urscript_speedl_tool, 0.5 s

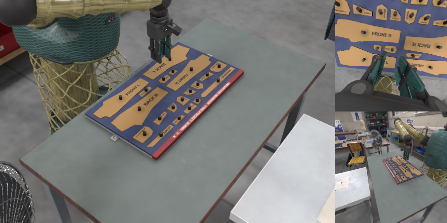R -32 870 1176, 1 100 0, -74 0 -68, 32. Base. Camera 996, 0 71 71, 100 1 0

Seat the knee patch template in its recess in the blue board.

speedl(in_tool([-0.006, 0.000, -0.018, 0.00, 0.00, 0.00]), a=5)
rq_move(182)
set_base([0.000, 0.000, 0.000])
